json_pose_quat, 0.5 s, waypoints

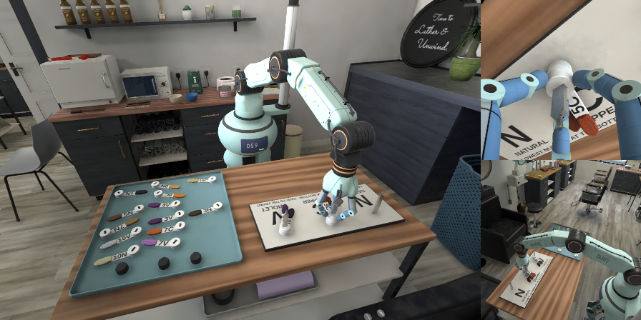R 665 88 56, 0 0 -100, -92 -40 0, 29, tips 0 -24 147, 20 11 147, -18 11 146. Base. Camera 1097 -277 567, -83 16 -53, 21 98 -3
{"arm": {"position": [0.665, 0.088, 0.056], "rotation": [0.000, -0.835, 0.550, -0.002], "gripper": 0.029, "thumb": [0.000, -0.024, 0.147], "index": [0.020, 0.011, 0.147], "middle": [-0.018, 0.011, 0.146]}, "base": [0.000, 0.000, 0.000]}

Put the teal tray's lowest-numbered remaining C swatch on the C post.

{"arm": {"position": [0.663, 0.079, 0.112], "rotation": [0.001, -0.865, 0.502, -0.002], "gripper": 0.044, "thumb": [0.000, -0.030, 0.147], "index": [0.026, 0.015, 0.147], "middle": [-0.026, 0.016, 0.146]}}
